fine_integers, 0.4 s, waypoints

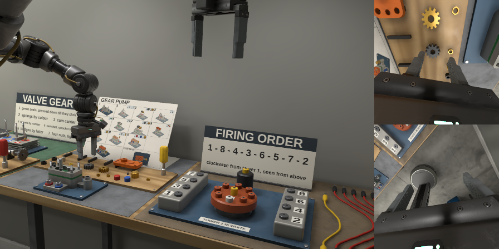R 500 -389 486, 0 0 -100, 0 -100 0, 110. L 510 361 66, -1 0 -100, -97 -26 1, 52. Camera 36 -891 484, 60 77 -22, 79 -61 3
49951,-38903,48627,-31408,6,1,11000,51030,36052,6558,24842,-19136,-31,5181

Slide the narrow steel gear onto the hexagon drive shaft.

49916,-38913,48627,-31408,15,5,11000,51838,36751,4055,24712,-19377,19,5181
